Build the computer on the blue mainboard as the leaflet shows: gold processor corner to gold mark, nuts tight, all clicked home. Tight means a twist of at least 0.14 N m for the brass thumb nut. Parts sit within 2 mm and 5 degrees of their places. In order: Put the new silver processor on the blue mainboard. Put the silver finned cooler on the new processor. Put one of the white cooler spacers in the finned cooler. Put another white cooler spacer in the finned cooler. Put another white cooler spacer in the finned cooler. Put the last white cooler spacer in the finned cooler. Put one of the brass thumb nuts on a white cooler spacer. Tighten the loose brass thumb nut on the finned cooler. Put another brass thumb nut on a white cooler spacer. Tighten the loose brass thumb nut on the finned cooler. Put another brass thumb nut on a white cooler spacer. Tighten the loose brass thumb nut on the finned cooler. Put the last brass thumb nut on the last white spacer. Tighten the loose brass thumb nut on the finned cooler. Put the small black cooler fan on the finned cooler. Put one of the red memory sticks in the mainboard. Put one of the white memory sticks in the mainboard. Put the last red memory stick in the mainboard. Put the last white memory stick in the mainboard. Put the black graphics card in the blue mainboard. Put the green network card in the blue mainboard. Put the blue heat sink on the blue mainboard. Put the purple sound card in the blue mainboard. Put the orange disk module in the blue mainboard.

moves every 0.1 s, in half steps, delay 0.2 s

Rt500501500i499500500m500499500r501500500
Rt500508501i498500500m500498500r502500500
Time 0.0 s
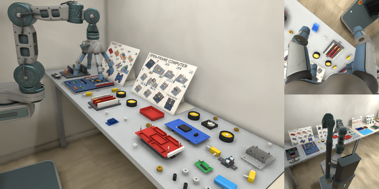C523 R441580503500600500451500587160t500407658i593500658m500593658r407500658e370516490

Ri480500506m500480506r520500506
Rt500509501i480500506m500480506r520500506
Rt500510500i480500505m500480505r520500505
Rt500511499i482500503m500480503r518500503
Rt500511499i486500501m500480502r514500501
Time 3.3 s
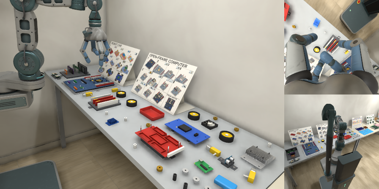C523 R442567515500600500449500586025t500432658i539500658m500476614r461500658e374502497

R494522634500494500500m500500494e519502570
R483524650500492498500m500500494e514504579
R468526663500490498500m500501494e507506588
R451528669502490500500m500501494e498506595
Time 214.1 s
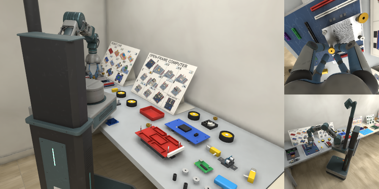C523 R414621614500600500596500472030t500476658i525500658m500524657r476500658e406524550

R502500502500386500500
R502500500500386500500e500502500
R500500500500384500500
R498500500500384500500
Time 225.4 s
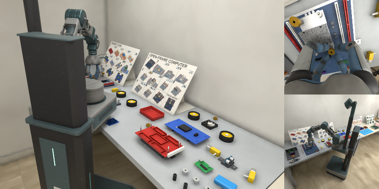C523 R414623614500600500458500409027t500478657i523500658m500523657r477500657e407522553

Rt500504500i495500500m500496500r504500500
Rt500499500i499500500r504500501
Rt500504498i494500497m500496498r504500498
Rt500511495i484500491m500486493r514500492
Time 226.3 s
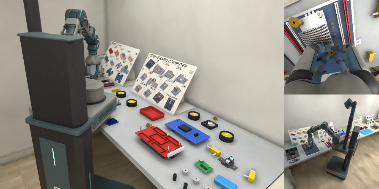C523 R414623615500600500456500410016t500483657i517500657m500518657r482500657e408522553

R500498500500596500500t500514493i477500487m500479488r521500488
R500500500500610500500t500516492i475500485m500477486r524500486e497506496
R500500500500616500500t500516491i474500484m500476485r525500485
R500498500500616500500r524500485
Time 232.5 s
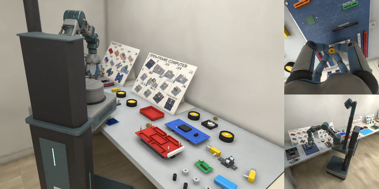C523 R414621614500600500533500594030t500475657i524500657m500524658r476500657e407523551

R500500500500386500500
R500500500500384500500
R500498500500384498500
R500500502500384498500e498498500
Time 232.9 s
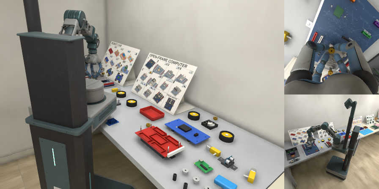C523 R414621614499600500450500587030t500475657i524500657m500524658r476500657e407523551

R500500500500384500500
R500500498500384500500
R502500500500386500500e500500498
R500500500500386500500
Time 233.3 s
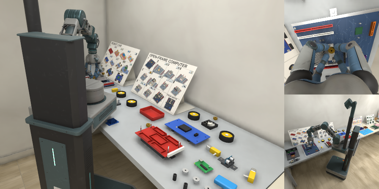C523 R414621614500600500402500518030t500475657i524500657m500524658r476500657e407522551

R500498500500384500500
R502502502502394500500
R500510500500414500500
R498512498500442500500
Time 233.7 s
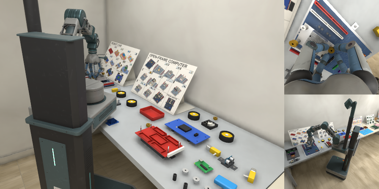C523 R414621615500600500429500430030t500475657i524500657m500524658r476500657e408521552

R500510500500474500500
hold
R502502500500500500500
hold
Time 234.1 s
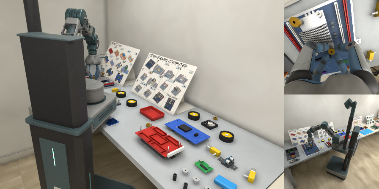C523 R414623615500600500458500409029t500476657i524500657m500524658r476500657e408521553

hold
R500500500t500499501
Rt500503501i495500500m500495500r505500500
Rt500504501
Rt500505500i495500500m500495500r505500500
Rt500506500i495500500m500495500r505500500
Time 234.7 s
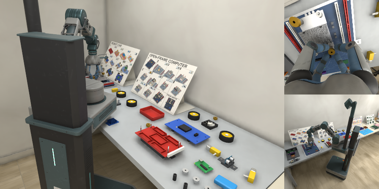C523 R414623614500600500458500409024t500478658i521500657m500521658r479500657e408521553

Rt500506500i495500500m500494500r505500500
Rt500504498i495500497m500494497r505500497
Rt500510494i485500492m500484491r515500492
Rt500516490i476500485m500475484r524500485
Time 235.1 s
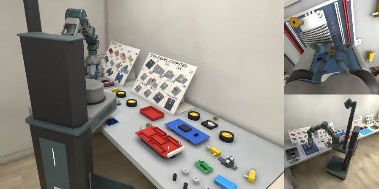C523 R414623615500600500458500409018t500482659i519500658m500519659r481500658e408521553

R500500500500516500500t500517489i474500484m500474483r526500484
R500498500500542500500t500517490m500474484e497504496
R500498500500572500500
R500498500502598500500t500516491r524500485
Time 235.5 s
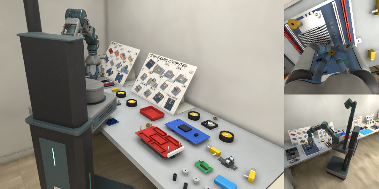C523 R414624615500600500445500416016t500483656i518500657m500517657r483500657e408522553

R500498500500612500500e497504494
R500498500500616500500
R500498500500616500500
R500498500500616500500
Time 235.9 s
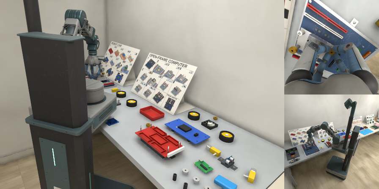C523 R414624615500600500402500480015t500483656i517500657m500517657r483500656e407523552

R500498500500616500500e497504496
R500498500500614500500
R500498500500614500500
R500498500500616500500e498504498
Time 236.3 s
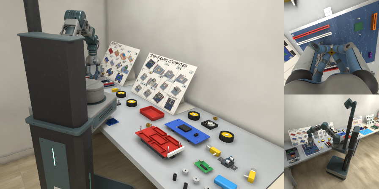C523 R414624615500600500415500553015t500483656i517500656m500517657r483500656e407523552

R500498500500616500500
R500498500500616502500
R500498500500616502500e499508494
R500498500500616500500
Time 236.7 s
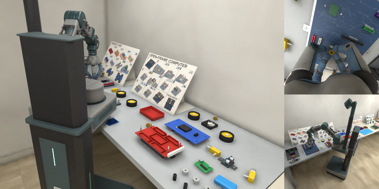C523 R414624614500600500495500600015t500483656i517500656m500517657r483500656e407524552

R500498500500616500500
R500498500500616500500
R500498500500616500500
R500498500500616500500e500502498
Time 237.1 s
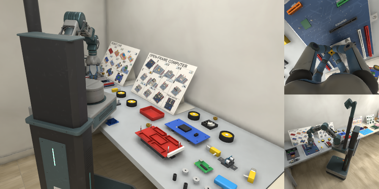C523 R414624614500600500573500568015t500483656i517500656m500517657r483500656e406525551

R500498500500616502500
R500498500500616500500
R500498500500616500500e497506494
R500498500500616500500
